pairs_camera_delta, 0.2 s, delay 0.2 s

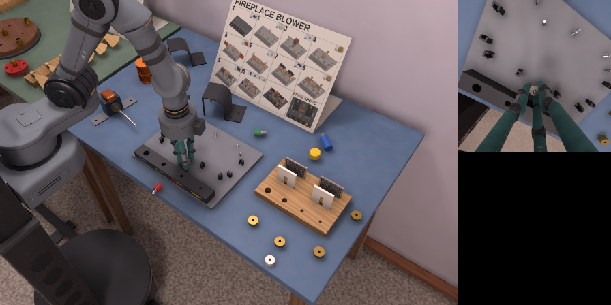R -126 22 1185, 3 65 76, 81 -47 36, 22. Base. Camera 940, -3 -65 -76

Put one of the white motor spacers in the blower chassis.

position x=+0 y=+3 z=+3 grip=-9
